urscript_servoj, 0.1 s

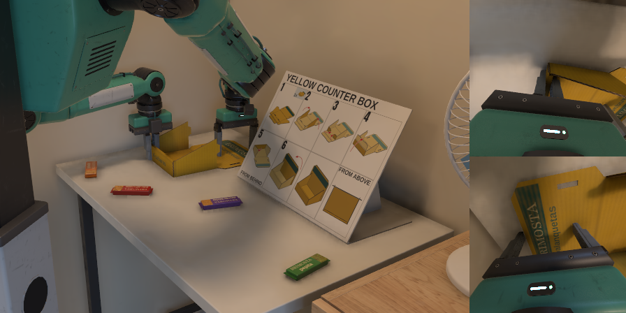R joints 56 8 -55 33 -130 76 -26, 743 -173 14, -2 3 -100, -72 69 3, 101. L joints 34 -1 -36 64 19 -93 78, 631 37 15, 1 -1 -100, 72 -70 1, 9. Torso joints 761. Base. Camera -785 -590 594, 90 25 -36, 27 -96 1
servoj([0.9706, 0.1346, -0.9576, 0.5835, -2.2763, 1.3348, -0.4578]) # right
rq_move(21) # right
servoj([0.6017, -0.0187, -0.6229, 1.1185, 0.3236, -1.6200, 1.3598]) # left
rq_move(234) # left
set_torso([0.761])
set_base([0.000, 0.000, 0.0000])

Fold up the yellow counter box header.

servoj([0.9641, 0.1378, -0.9557, 0.5984, -2.2690, 1.3440, -0.4531]) # right
rq_move(22) # right
servoj([0.5989, -0.0202, -0.6241, 1.1050, 0.3239, -1.6074, 1.3574]) # left
rq_move(240) # left
